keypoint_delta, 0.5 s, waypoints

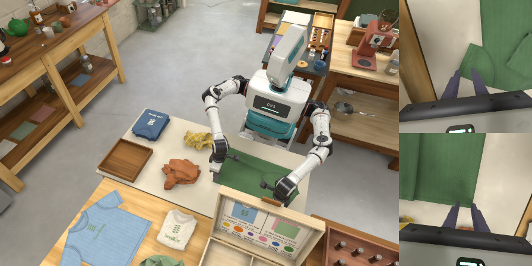R 95 1177 694, 0 100 1, -38 1 -92, 34. L 352 1184 493, -1 100 0, 38 0 93, 34. Base. Camera 2018, 0 76 64, 100 0 0

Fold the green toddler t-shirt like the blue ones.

R501511498499500500499499500 L501504496500500498499499498 B500500500
